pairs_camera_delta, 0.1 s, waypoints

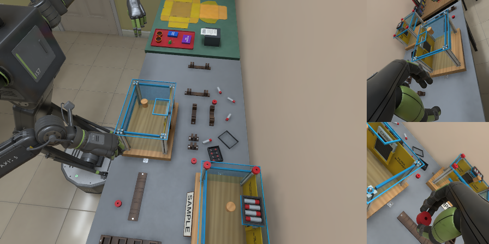R -248 104 692, -2 55 83, 99 -13 11, 20, tips 15 26 125, 24 60 125, 6 61 126, -10 43 56, -22 42 51. L -236 -460 990, 1 62 79, -34 -74 58, 44, tips 16 -18 124, 24 -76 125, 7 -76 125, -10 -40 66, -21 -39 60. Base. Camera 892, 3 -55 -83

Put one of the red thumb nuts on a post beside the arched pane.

R: position x=+4 y=-87 z=+54 rotation rx=+0.6 ry=-8.1 rz=-11.8 grip=-14 thumb thumb_x=+1 thumb_y=+17 thumb_z=-5 index index_x=-1 index_y=-7 index_z=-2 middle middle_x=+0 middle_y=-10 middle_z=-4 ring ring_x=+0 ring_y=+0 ring_z=+0 little little_x=+1 little_y=-2 little_z=+1 | L: position x=+0 y=+0 z=+0 rotation rx=+0.2 ry=+0.1 rz=+0.0 thumb thumb_x=+0 thumb_y=+0 thumb_z=+0 index index_x=+0 index_y=+0 index_z=+0 middle middle_x=+0 middle_y=-1 middle_z=-1 ring ring_x=+0 ring_y=+0 ring_z=+0 little little_x=+0 little_y=+0 little_z=+0 | base forward=+1 left=+0 turn_left=+0.0
